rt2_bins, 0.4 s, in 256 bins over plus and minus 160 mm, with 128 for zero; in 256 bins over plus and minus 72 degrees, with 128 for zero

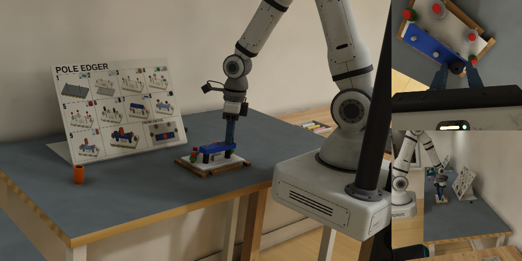R 391 111 88, 0 0 -100, 58 -81 0, 33. Base. Camera -563 1262 614, 65 -68 -33, -70 -71 8

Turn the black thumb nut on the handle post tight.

0 128 128 128 128 128 167 178 128 128 128
